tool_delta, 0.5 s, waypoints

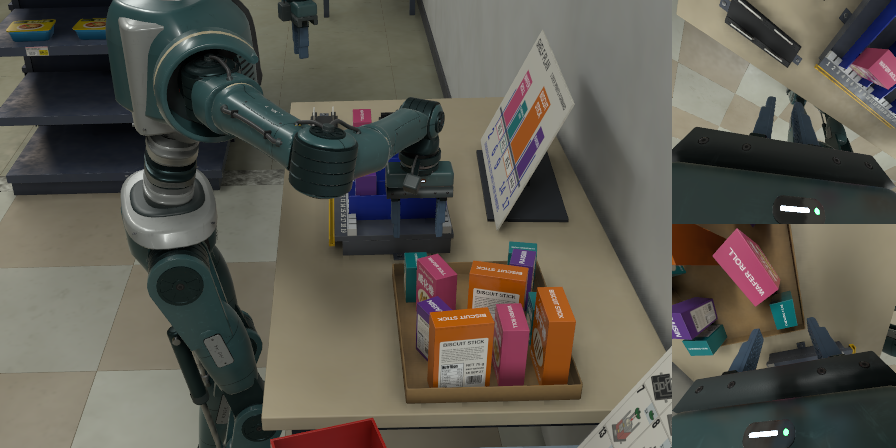R 121 803 1326, 0 100 0, -100 0 -1, 62. L -96 695 1937, 0 100 0, 37 0 -93, 24. Base. Camera 1797, -1 51 86, 100 3 0

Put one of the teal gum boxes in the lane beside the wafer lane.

R499500569501499499494 L500500500 B500500500
